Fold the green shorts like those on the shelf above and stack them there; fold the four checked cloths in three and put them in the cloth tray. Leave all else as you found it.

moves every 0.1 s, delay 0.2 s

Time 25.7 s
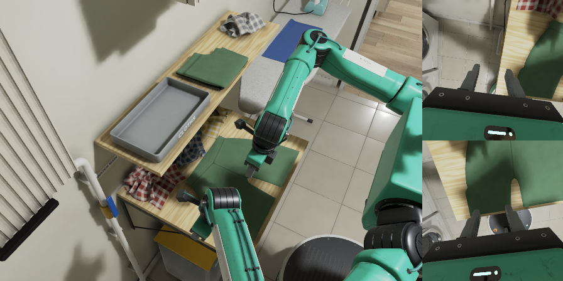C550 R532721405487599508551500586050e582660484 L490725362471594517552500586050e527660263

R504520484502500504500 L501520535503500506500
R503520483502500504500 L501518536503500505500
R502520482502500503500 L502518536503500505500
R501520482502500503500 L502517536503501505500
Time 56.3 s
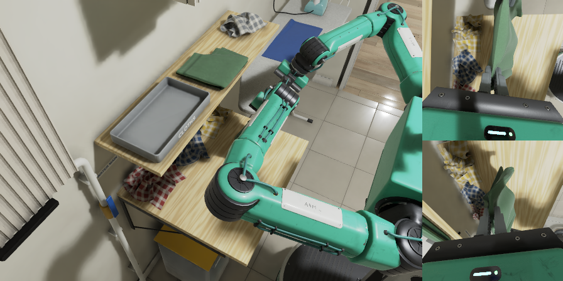C550 R554703480445584497575548454008e663661532 L538703453477584549575548455007e511643343

R498461507508500512500 L498460507508500513500e510480502
R497460507508500513500 L498460507508500513500
R497460507507500513500e510493498 L498460507508500513500
R496460508507500512500 L496460508507500512500
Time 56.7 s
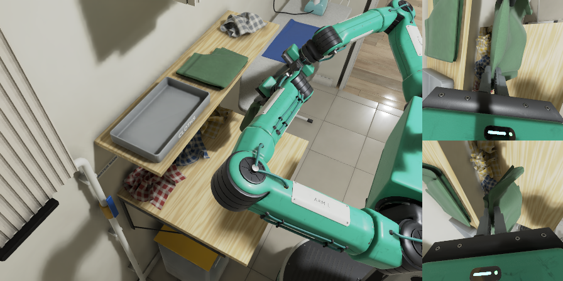C550 R553687483432573506566565461008e668659531 L537687457463572558565565461007e515634344

R495461508507500511500 L494460508507500511500
R492462508507500511500 L492462508506500511500
R489462509506500510500 L489463509506500510500e508487501
R487464511506500510500 L488464510506500510500e508488502
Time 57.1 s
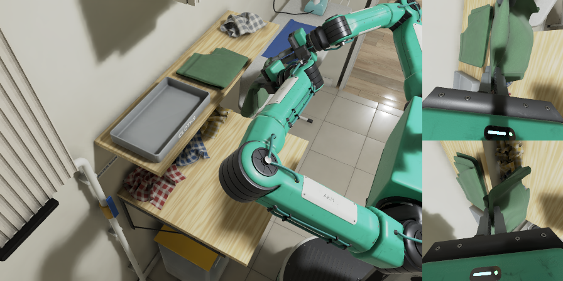C550 R550668488419558513552580469007e671656531 L535668462451557565551580469007e519628344

R487465511506500510500 L487464511506500510500e506491502
R487468510505500509500 L487468510506500509500e505494503
R488472509504500508500 L487472508505500507500
R489477507504500507500 L489478506504500506500
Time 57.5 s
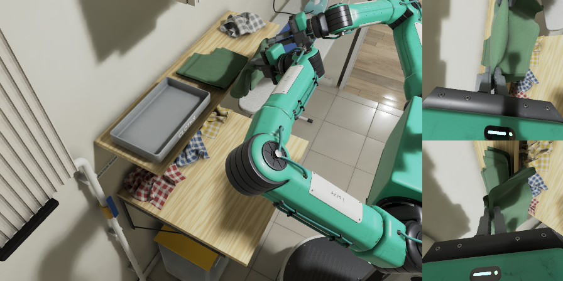C550 R545654493412545517541588476007e670654530 L529654467444545570540588475007e522623344

R491481506504500505500 L491481505504500506500
R494485504503500504500 L494486504
R496489502502500503500 L496490502502500503500
R498494500501500502500 L498493500
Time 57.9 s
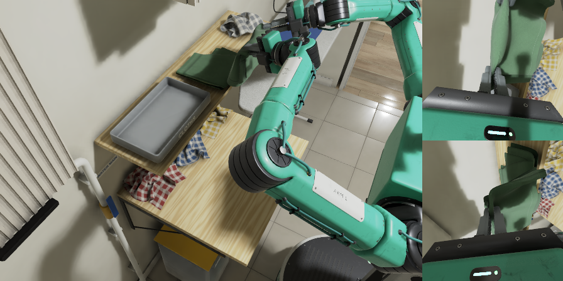C550 R541647496410539519535592480007e668653530 L525647470441538571534592479007e523622345

hold
hold
hold
hold
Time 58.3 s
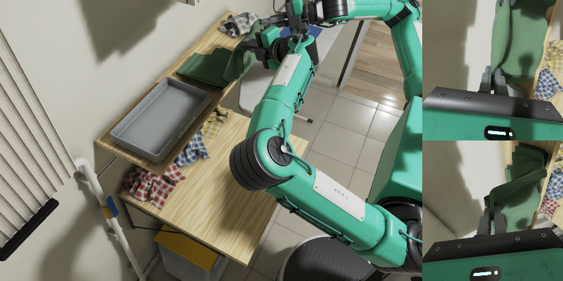C550 R540645497409536519533592481007e668653530 L524645471440536572532593480007e523622345

hold
L501499498
L501499497
hold
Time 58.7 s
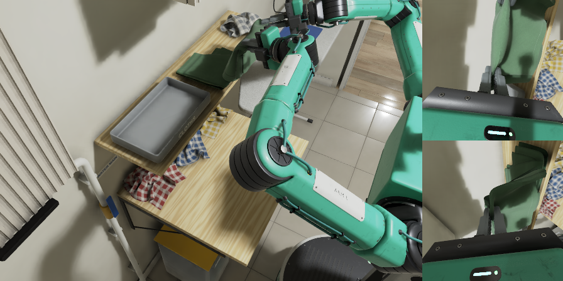C550 R540645497409536519533592481007e668653530 L524645471440536572532593480007e523622345

hold
hold
hold
hold
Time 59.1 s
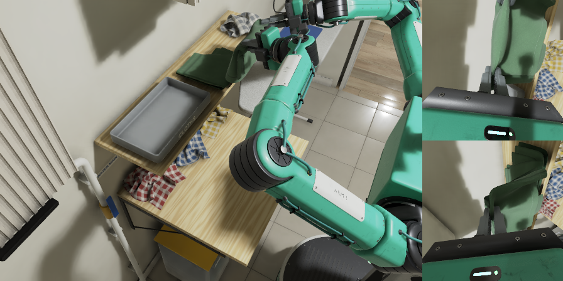C550 R540645497409536519533592481007e668653530 L524645471441536572532593480007e523622345

hold
hold
hold
hold
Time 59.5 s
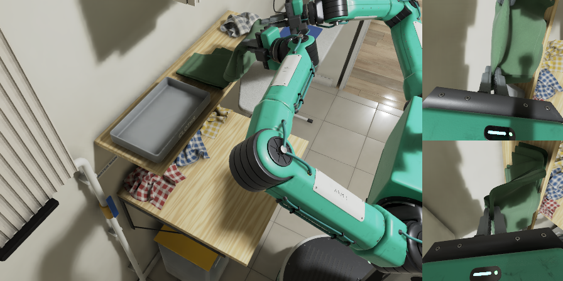C550 R540645497409536519533592481007e668653530 L524645471440536572532593480007e523622345

hold
hold
hold
hold
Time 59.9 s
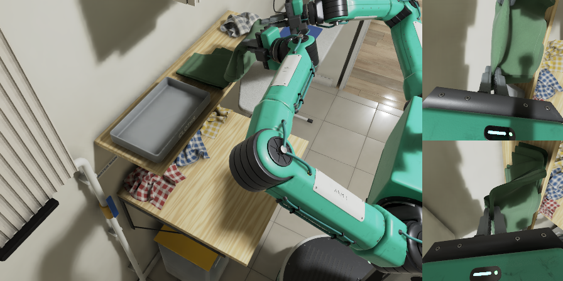C550 R540645497409536519533592481007e668653530 L524645471440536572532593480007e523622345

hold
hold
hold
hold
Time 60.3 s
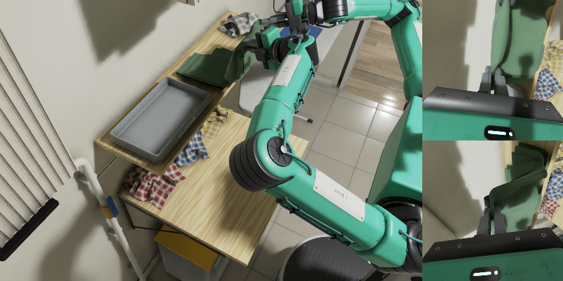C550 R540645497409536519533592481007e668653530 L524645471441536572532593480007e523622345

hold
hold
hold
hold
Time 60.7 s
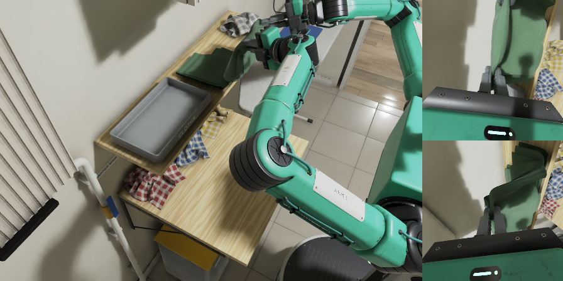C550 R540645497409536519533592481007e668653530 L524645471440536572532593480007e523622345

hold
hold
hold
hold
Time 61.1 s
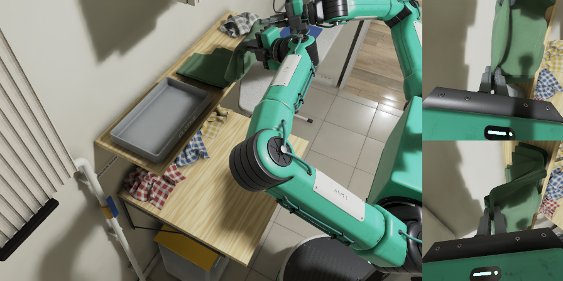C550 R540645497409536519533592481007e668653530 L524645471441536572532593480007e523622345

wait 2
R499498499 L499498499
R496496501e497496499 L496497501
R493495502 L493496502
R491494504 L491495503
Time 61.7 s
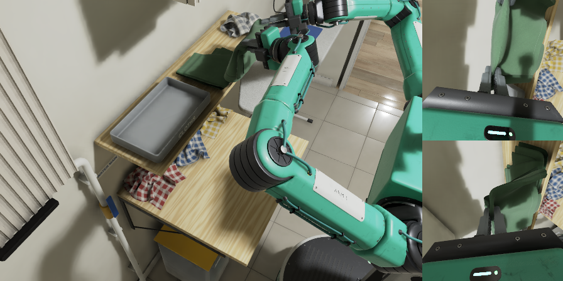C550 R539645497409536519533592481007e667652530 L524645471440536572532593480007e523622345

R489494505 L488493505
R486493506 L485492506501500501500
R484492508500501501500 L482492508e500502505
R481492510 L480493509
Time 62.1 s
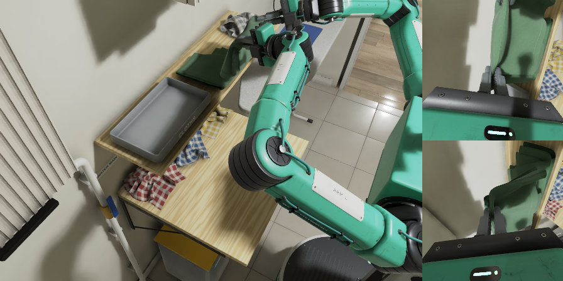C550 R534643500409537519533592481007e664651529 L518643474440536572532593481007e522623346

R480493510501500501500 L479494510
R480495511 L479496510
R479497511 L479497510
R479498512e484497497 L479497510
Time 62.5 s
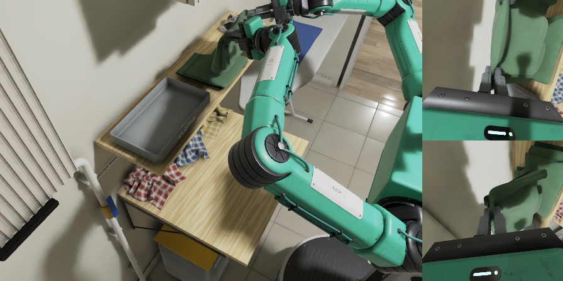C550 R525641505409536519532593481007e658650529 L509641479440536572532593481007e522625349

R480497511 L479498511
R480496511 L479498510
R479497511 L479497510e500506512
R479498512 L478498510e501505513
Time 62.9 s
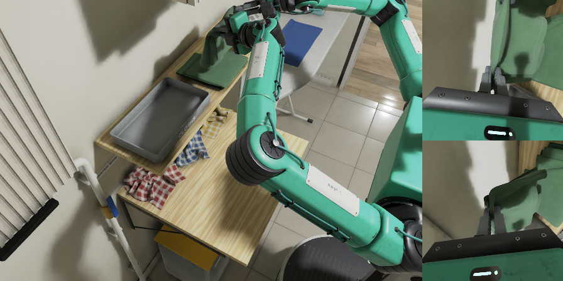C550 R517640510409536519532593481007e651649528 L501640484440536572532593481007e522628353

R480498511 L479498511
R480498511 L479499510
R479498512 L479498510
R479498511 L479498510
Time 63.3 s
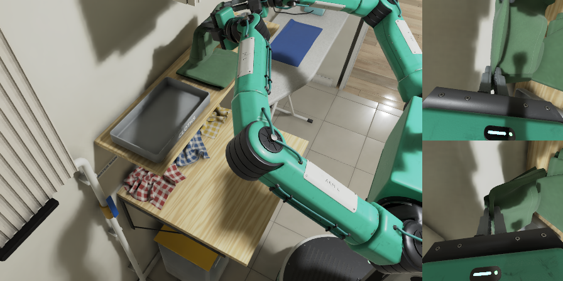C550 R508640516409536519532593481007e644649526 L492640490440535572532593481007e522630358

R480499511 L479500510
R480501511 L479502510
R480504511 L479505510
R482508510e483503495 L482509508
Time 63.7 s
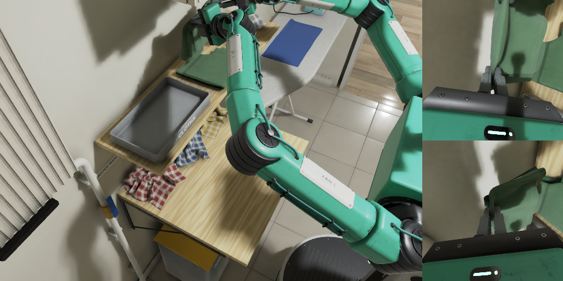C550 R498640522409536519532593481007e637649524 L482640496440535572532593481007e522634364

R490515505e490504498 L489514504
R499519500 L498519499e497508504
R506521496 L505521495
R509521494 L509521493
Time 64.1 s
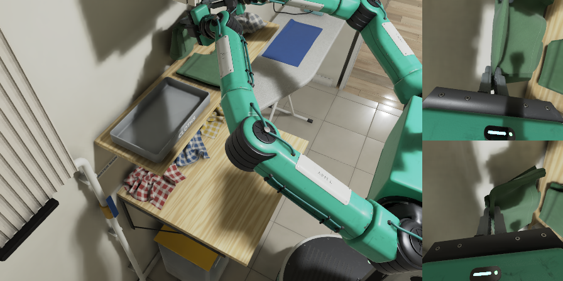C550 R492647525409536519532593481007e633651524 L476647499440535572532593481007e522638367

R510522493500500501500 L509522492
R510522492 L509522492
R512521491501500501500 L511520491501499501500
R513520491 L513519490
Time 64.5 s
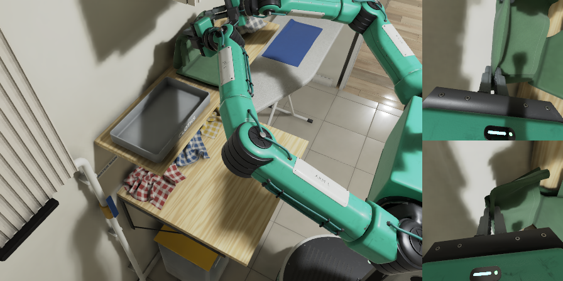C550 R495655524408535519531593481007e638656526 L479655497440535572531593481007e519641364

R514518490501500501500 L514518490501500501500e495506494
R515518490 L515518490
R516518490501500501500 L515517490500500501500
R516517490 L516517489500500501500
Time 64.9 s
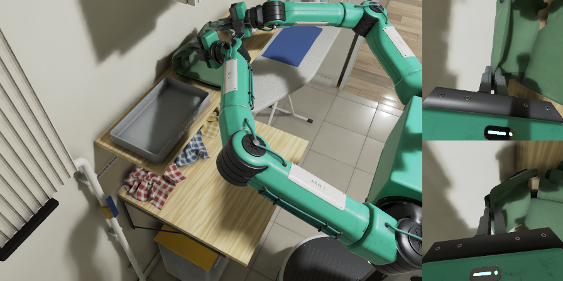C550 R501665520408533520530594482007e643661529 L486665493440533572531594482007e517643360

R516516489 L516516489501500502500
R517514488500500501500e510507503 L517515488
R517515488501500502500 L517515488501500501500
R518514488 L517514488501500502500
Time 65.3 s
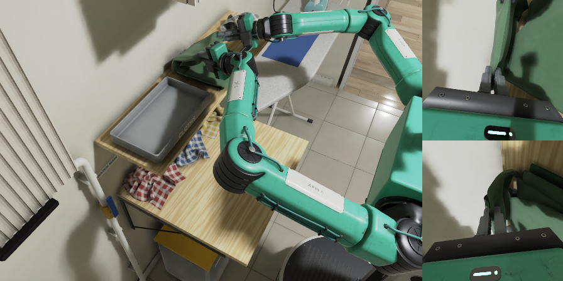C550 R507672516408533520529594482007e649665531 L491672490439532573529594483007e514646357

R518514488501500502500 L518513489501500502500
R518513488501500502500 L518512488501500502500e498504498
R517511488 L517511488501500502500
R515508489501500501500 L515508489
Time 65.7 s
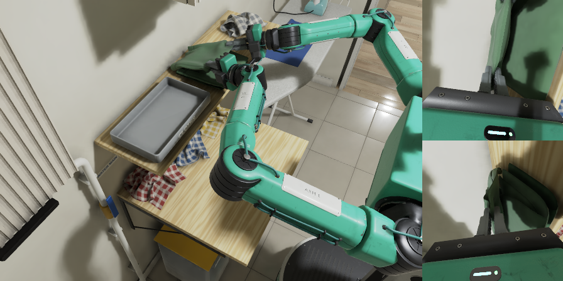C550 R516679512407529521526595483007e655670532 L500679485439530573527595484007e513649355

R513505491501500501500 L513506491501500501500
R511504492501500501500 L511504492
R508503493501500501500 L509503494
R506502495 L506501495
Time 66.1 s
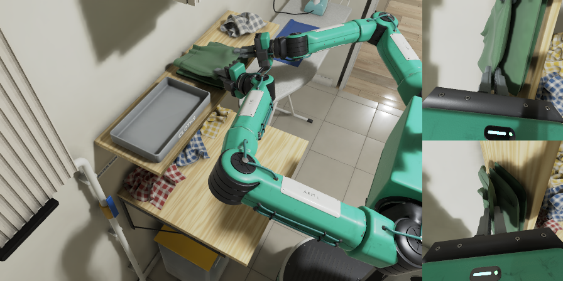C550 R521682508406528521525595484007e659672533 L505682482438528573525596485007e512650354

hold
hold
L501499498
hold
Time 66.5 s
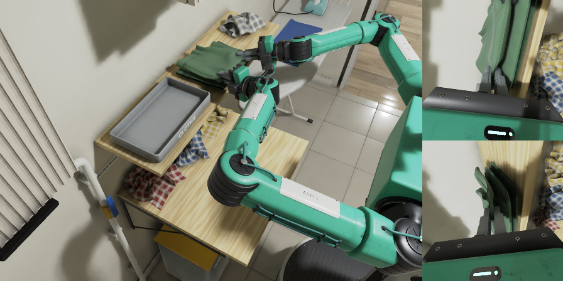C550 R523683507406528521525596485007e660673533 L507683481438528573525596485007e512650354

R501498498
R502498497 L502499498
R503499497 L503499497501500501500
R505499496 L505499496
R506499495500499500500 L506500495
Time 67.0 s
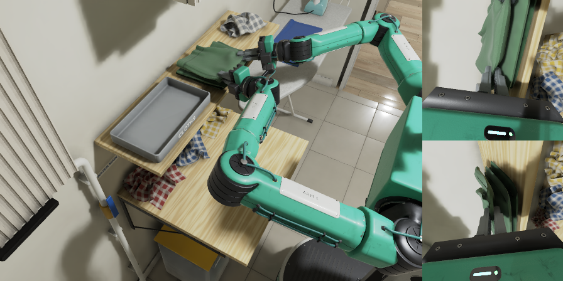C550 R523683507406528521525596485007e660673533 L507683481438528573525596485007e512650354

R505499495 L505500495
R504499496 L504499496
hold
L501499498
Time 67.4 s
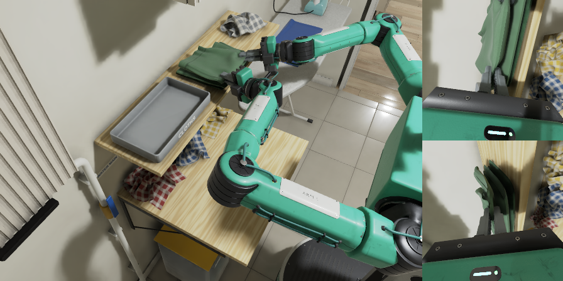C550 R525683506406528520525596485007e662673533 L509683479438527574525596485007e511651353

hold
hold
R501499498500500500515 L501499498500500500515
hold
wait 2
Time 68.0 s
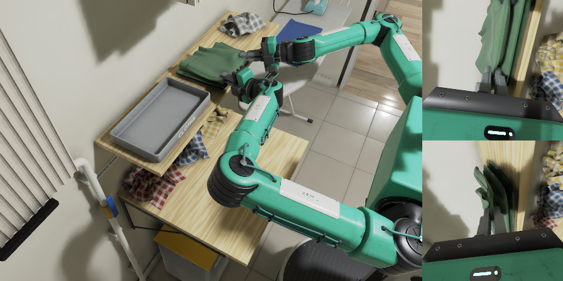C550 R525682506406527520525596485021e662673533 L509682479438527574524596486021e511650353

hold
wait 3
R503503497 L503502498
R505504496 L505502496499500499500
R508504494 L508502494
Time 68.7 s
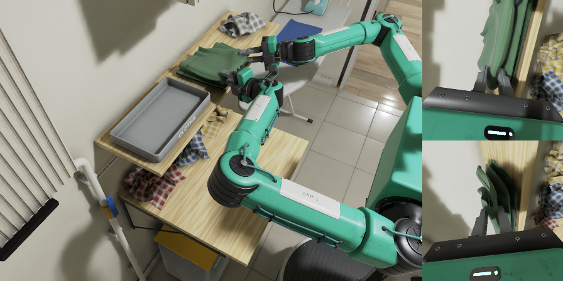C550 R525682506406527520524596485021e662674533 L509682479438526574524596486021e511650353

R511504492e505496500 L511502493
R513504491499500498500e505497500 L513502491499500498500e501496499
R514504490e506500500 L514502490
R515504490499500497500e506500500 L515501490498500498500
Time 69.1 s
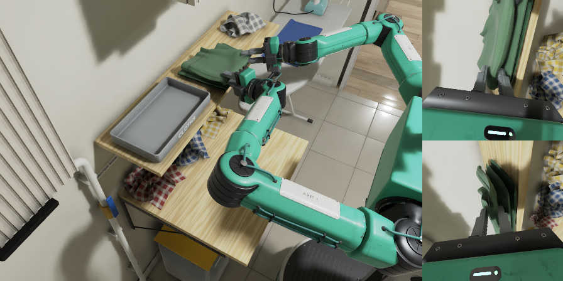C550 R529682503406526520524596486021e664673533 L513683477438527573525596486021e512649353

R515503489498500497500e507497500 L515501490498500498500
R514501490498500497500e507496500 L514498491498500498500
R513498490498500497500e506497500 L513495491499500498500
R513493490499500497500 L513491491499500498500
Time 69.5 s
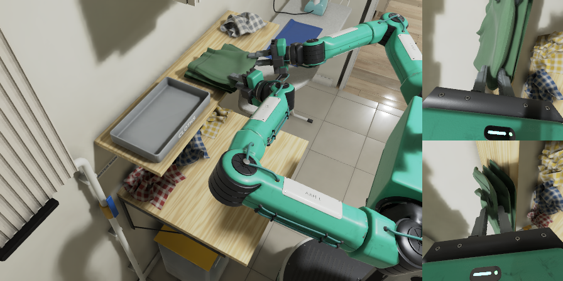C550 R535683500406529520526595484022e668672533 L519683474438530573527595483022e512647352

R513491490499500498500 L513491491499500498500
R511491492 L511491492
R508492494500500499500 L509493494500500499500
R506494495 L506494496500500499500
